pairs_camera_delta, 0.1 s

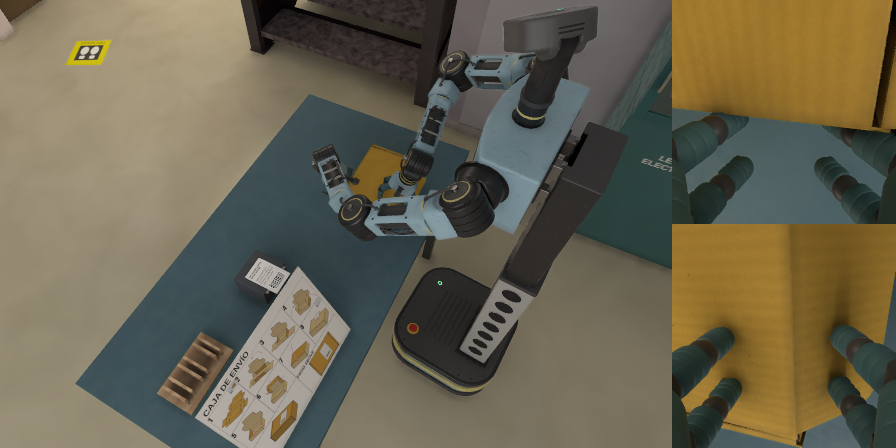R 185 -85 1533, -23 40 89, 84 54 -3, 57, tips 18 -37 134, 19 36 135, -19 37 135, -19 -36 134. L 13 -132 1596, 19 28 94, -46 87 -17, 40, tips 18 28 131, 19 -28 131, -19 -28 131, -19 28 131. Base. Camera 2121, -4 -54 -84

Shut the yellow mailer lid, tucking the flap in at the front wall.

R: position x=-4 y=-2 z=+4 rotation rx=+3.3 ry=-4.3 rz=+2.6 grip=-33 thumb thumb_x=+0 thumb_y=+11 thumb_z=-4 index index_x=+0 index_y=-24 index_z=-8 middle middle_x=+0 middle_y=-25 middle_z=-8 ring ring_x=+0 ring_y=+25 ring_z=-8 | L: position x=+2 y=+0 z=+0 rotation rx=+0.0 ry=+0.2 rz=+0.2 index index_x=+0 index_y=+0 index_z=-1 middle middle_x=+0 middle_y=+0 middle_z=+0 ring ring_x=+0 ring_y=+0 ring_z=+0
